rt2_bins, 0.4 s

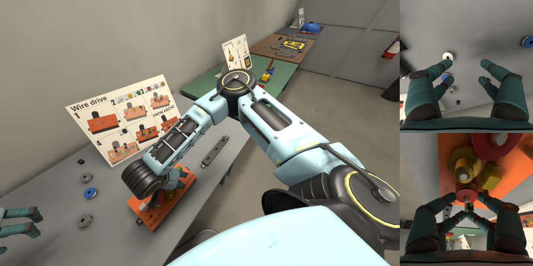R 356 -60 85, 29 -34 -89, 75 66 -1, 32, tips 18 -24 131, 19 25 131, -19 6 126, -19 -7 126. L 371 348 151, 1 0 -100, -1 100 0, 48, tips 19 32 131, 19 -32 131, -19 -32 131, -19 32 131. Base. Camera 122 -36 574, 58 -32 -75, -48 -88 0

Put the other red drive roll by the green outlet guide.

0 128 128 128 128 128 128 159 128 113 131 129 150 134 128 134 130 128 122 130 128 128 128 128 128 128 145 128 128 128 128 128 128 128 128 128 128 128 128 128 128 128
